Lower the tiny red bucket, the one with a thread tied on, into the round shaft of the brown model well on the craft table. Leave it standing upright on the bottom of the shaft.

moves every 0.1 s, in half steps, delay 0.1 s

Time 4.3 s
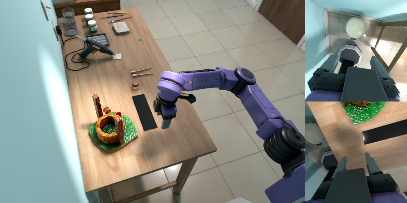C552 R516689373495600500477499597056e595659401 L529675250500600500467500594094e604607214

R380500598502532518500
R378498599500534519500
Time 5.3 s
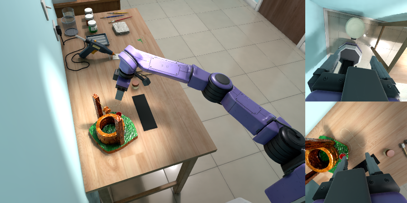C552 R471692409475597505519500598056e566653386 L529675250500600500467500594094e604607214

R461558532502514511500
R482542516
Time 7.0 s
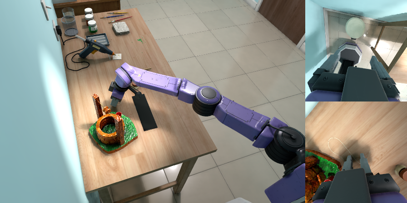C552 R463717414470595506521500598026e557661376 L529675250500600500467500594094e604607214

hold
hold
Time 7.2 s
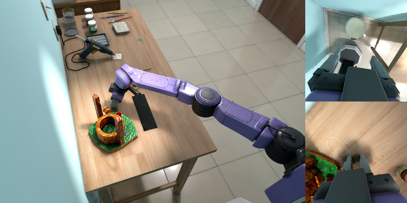C552 R463718414470595506520500598026e556662376 L528675250500600500467500594094e604607214

R500500500
R500504500
R500510500
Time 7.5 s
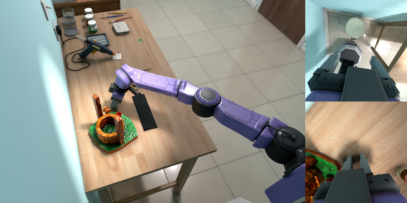C552 R463718414470595506520500598026e556662375 L529675250500600500467500594094e604607214

R502514499
R502516499
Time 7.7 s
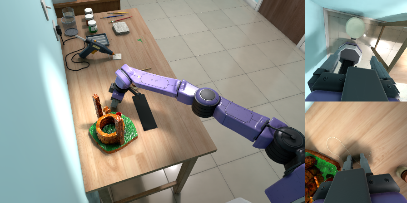C552 R463719414470595506520500598026e556662375 L529675250500600500467500594094e604607214

R502516499
R500500500
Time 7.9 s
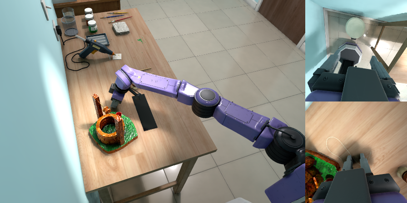C552 R463719414470595506520500598026e556662375 L529675250500600500467500594094e604607214

hold
hold
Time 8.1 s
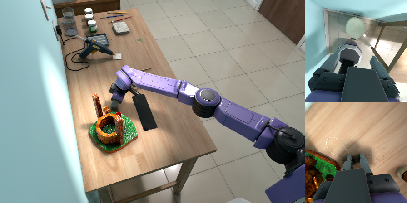C552 R463719414469595506520500598026e556663375 L529675250500600500467500594094e604607214

hold
hold
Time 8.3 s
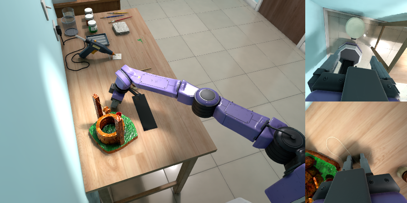C552 R463719414470595506520500598026e556662375 L529675250500600500467500594094e604607214

hold
R500500500500500500474
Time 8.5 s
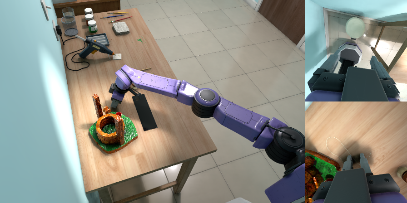C552 R463719414470595506520500598026e556662375 L529675250500600500467500594094e604607214

hold
hold
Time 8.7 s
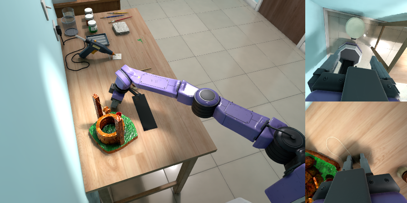C552 R463719414470595506520500598011e556662375 L529675250500600500467500594094e604607214

R500498500
R500486500
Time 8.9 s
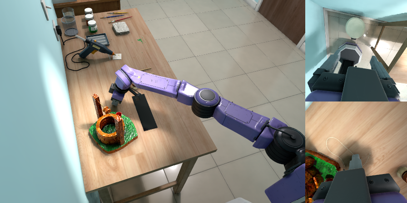C552 R463719414470595506520500598000e556662375 L529675250500600500467500594094e604607214

R500468500
R502442499
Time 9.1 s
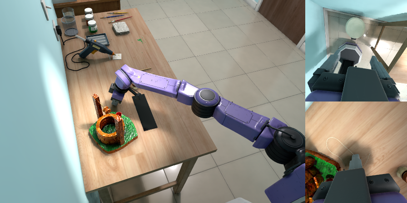C552 R463719414470595506520500598000e556662375 L529675250500600500467500594094e604607214

R502428499
R502438499
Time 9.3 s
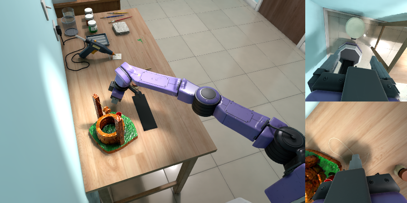C552 R463714414470595506520500598000e556661376 L528675250500600500467500594094e604607214

hold
hold
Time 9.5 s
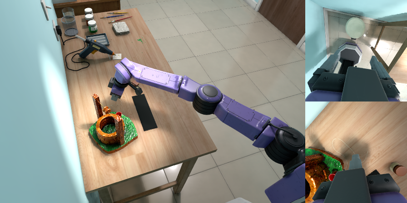C552 R463709414470595506520500598000e557658376 L529675250500600500467500594094e604607214

hold
hold
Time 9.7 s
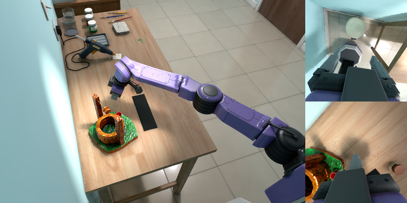C552 R463708414470595506520500598000e557658376 L529675250500600500467500594094e604607214

hold
R502514499500502500522
R502530499499502498500
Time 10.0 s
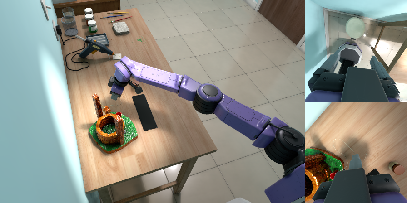C552 R463708414470595506520500598000e557658376 L529675250500600500467500594094e604607214

R502548499498504497500
R501554497498506497500
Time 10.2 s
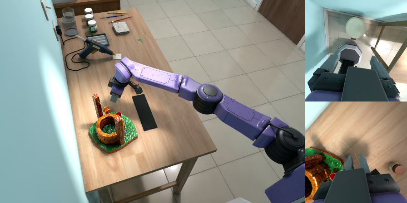C552 R464710414470595506521500598022e557658376 L529675250500600500467500594094e604607214

R501550497
R502540499
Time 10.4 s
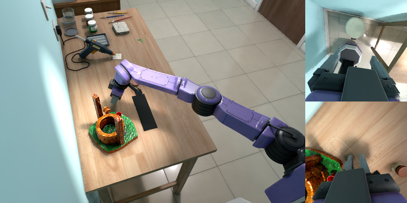C552 R464714414471596506522500598022e555660375 L529675250500600500467500594094e604607214

R502528499
R500518500
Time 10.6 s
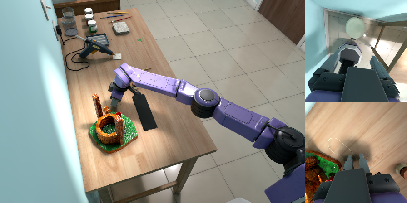C552 R464717414472596506523500597022e555661374 L528675250500600500467500594094e604607214

hold
hold
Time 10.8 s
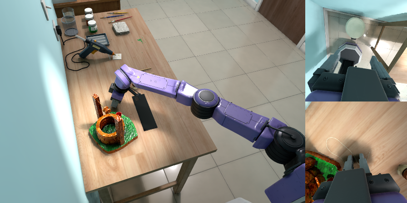C552 R464719414472596506523500597022e555662374 L529675250500600500467500594094e604607214

hold
hold
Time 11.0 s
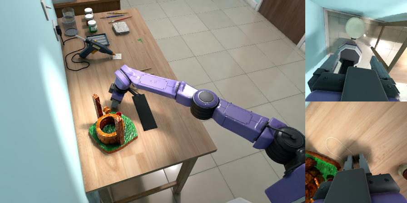C552 R464719414472596506523500597022e554662373 L529675250500600500467500594094e604607214

R500504500500500500478
hold
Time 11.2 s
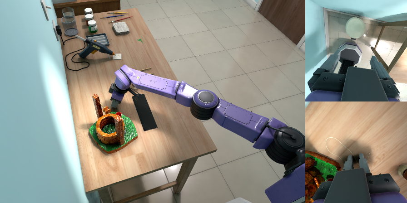C552 R464719414472596506523500597022e554662373 L529675250500600500467500594094e604607214

hold
hold
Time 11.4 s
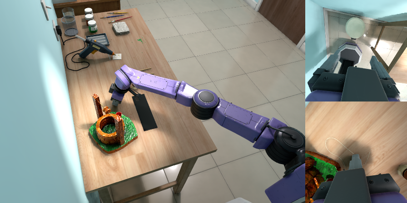C552 R464719414472596507523500597000e554662373 L529675250500600500467500594094e604607214

hold
R499502498
R499488498
R499468498
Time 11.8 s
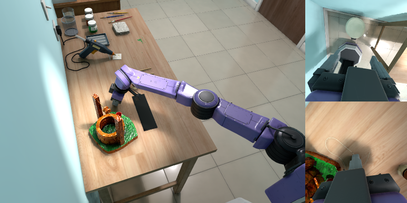C552 R464719414472596507523500597000e554662373 L529675250500600500467500594094e604607214

R500440500
R500422500
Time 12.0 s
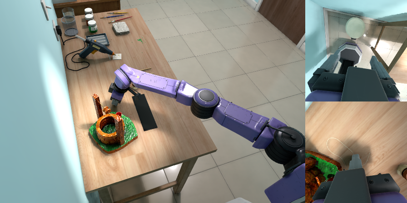C552 R463717414472596506523500597000e555662374 L528675250500600500467500594094e604607214

R500434500
hold
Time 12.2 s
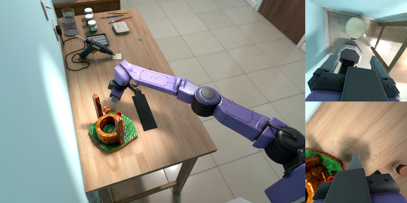C552 R464711414472596506523500597000e555659374 L529675250500600500467500594094e604607214

R500484500
hold
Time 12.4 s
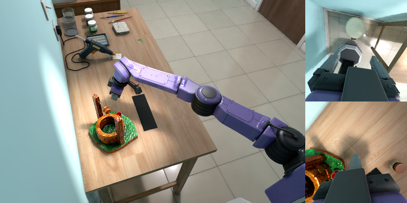C552 R464708414472596506523500597000e555658374 L529675250500600500467500594094e604607214

hold
hold
R501516497500500500526
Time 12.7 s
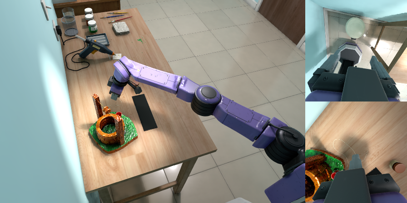C552 R463708414472596506523500597000e555657374 L529675250500600500467500594094e604607214

R501536497
R502552496
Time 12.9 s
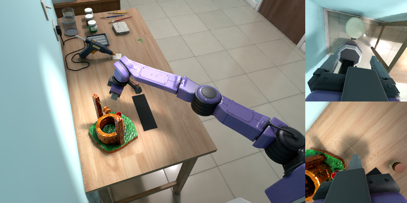C552 R464708414472596506523500597003e555657374 L529675250500600500467500594094e604607214

R502558496
R502552499
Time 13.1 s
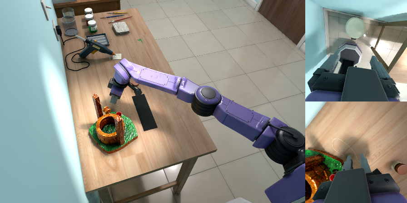C552 R464712413472596506523500597026e555659374 L529675250500600500467500594094e604607214

R503542498
R508526497501498497500
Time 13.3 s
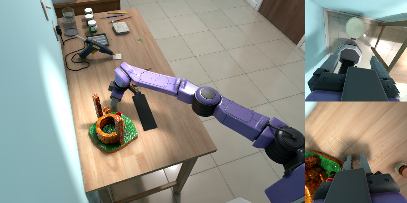C552 R464716413472596506523500597026e556661375 L529675250500600500467500594094e604607214

R516514495498494494500
R527508495497490488500
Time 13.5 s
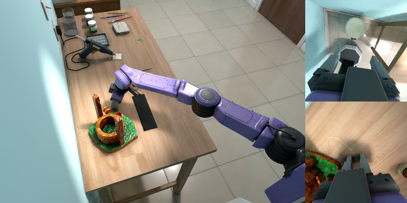C552 R464719413472596506523500597026e556662375 L528675250500600500467500594094e604607214

R540504491496488483500
R546504490495486477500
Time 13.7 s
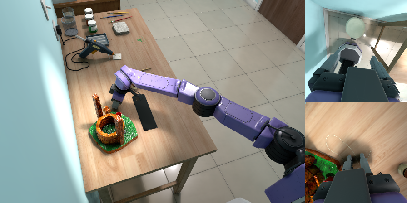C552 R465719413474596506521500598026e556662376 L529675250500600500467500594094e604607214

R551506491496486474500
R548506491495486473500
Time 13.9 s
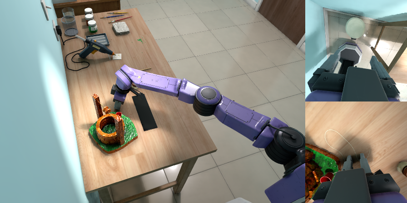C552 R468720412479598504518500598026e557661377 L528675250500600500466500594094e604607214

R544506491496488474500
R536504494496492479500
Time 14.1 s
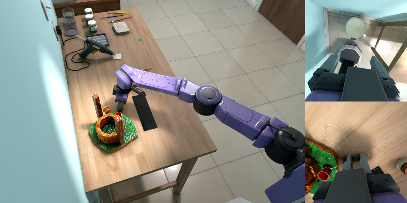C552 R472720411485599502513500599026e557661377 L529675250500600500467500594094e604607214

R527504495498494482500
hold
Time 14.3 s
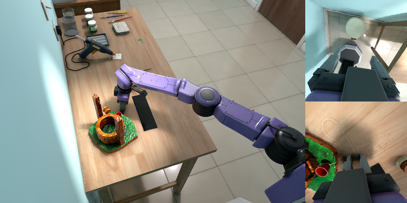C552 R475720411491600501511500599026e556661375 L529675250500600500467500594094e604607214

R511502498
R506502498
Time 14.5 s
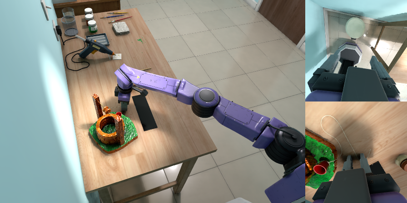C552 R476720411495600501509500600026e555661374 L529675250500600500467500594094e604607214

hold
hold
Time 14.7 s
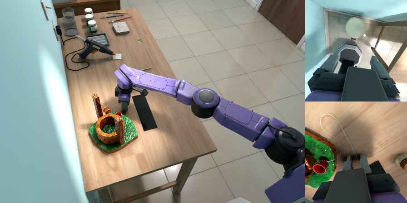C552 R477720410496600500509500600026e555661374 L529675250500600500467500594094e604607215

hold
hold
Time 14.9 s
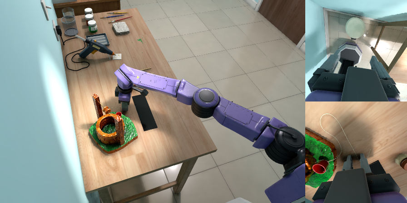C552 R477720410496600500509500600026e555661374 L529675250500600500467500594094e604607214

R500502500500500500474
hold
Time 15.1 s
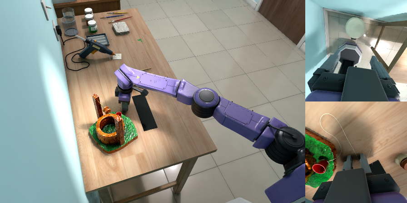C552 R477720410496600500509500600023e555661374 L529675250500600500467500594094e604607214

hold
R499504498
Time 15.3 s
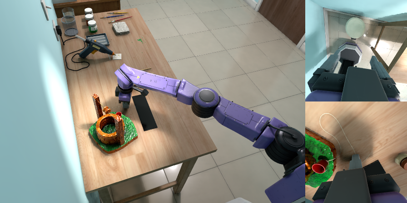C552 R477720411496600500509500600000e555661374 L529675250500600500467500594094e604607214

hold
hold
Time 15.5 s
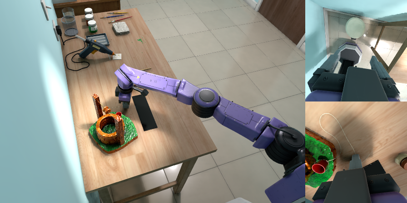C552 R477720411496600501509500600000e555661374 L529675250500600500467500594094e604607214

R499498498
R498474497
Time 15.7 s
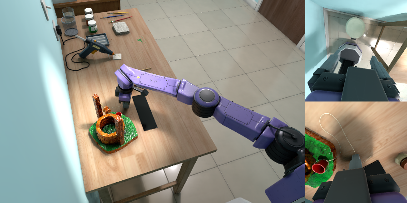C552 R477720411496600501509500600000e555661374 L529675250500600500467500594094e604607214

R496444493501496502500
R496408486510486508500
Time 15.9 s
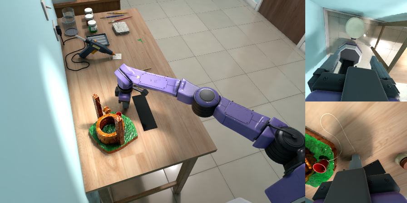C552 R477719410496600501509500600000e555661375 L528675250500600500467500594094e604607214

R495386477519476514500
R495382473526468519500
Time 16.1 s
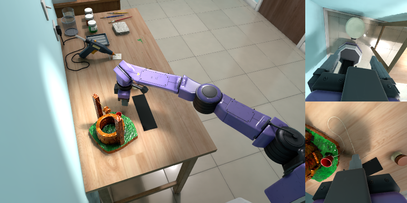C552 R476712409494600503506498600000e557658377 L528675250500600500466500594094e604607214

R492386469528464522500
R491396468531462523500
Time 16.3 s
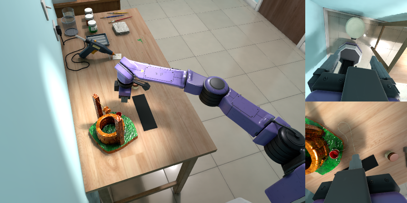C552 R476703407489599509498491600000e563655383 L529675250500600500467500594094e604607214

R490400466531460523500
R491404468531460523500
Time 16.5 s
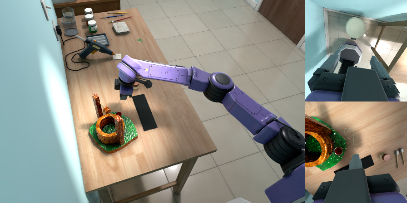C552 R475695405482597515489483598000e567653387 L529675250500600500467500594094e604607214

R492406469530460521500
R491410470530462521500
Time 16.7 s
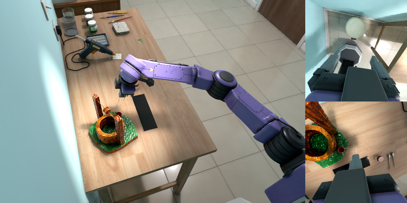C552 R475688402474594520480474594000e571653390 L529675250500600500467500594094e604607214

R491410470530462521500
R491410470531462523500
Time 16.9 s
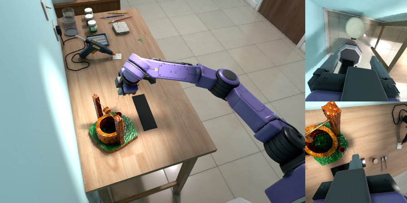C552 R474681400466591525472465590000e573652391 L529675250500600500467500594094e604607214

R492408472533460522500
R492406472533460522500
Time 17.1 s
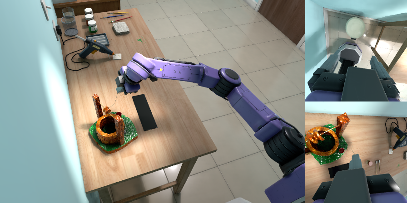C552 R473674398458586528466457583000e575652392 L529675250500600500467500594094e604607214

R490404473533460522500
R491400475531462523500
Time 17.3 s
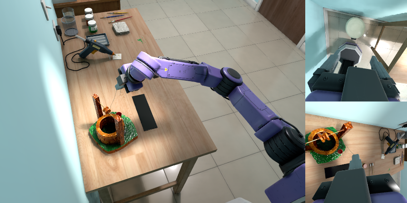C552 R473667396450581530460447575000e577652394 L529675250500600500467500594094e604607214

R492392477531462523500
R494386480528464522500
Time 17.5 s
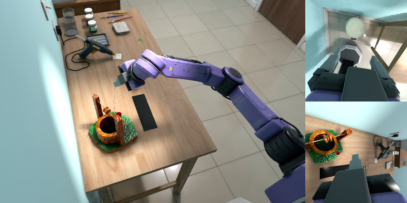C552 R472660394442576531456439566000e578652394 L529675250500600500467500594094e604607214

R496380486526466519500
R497388492519476514500
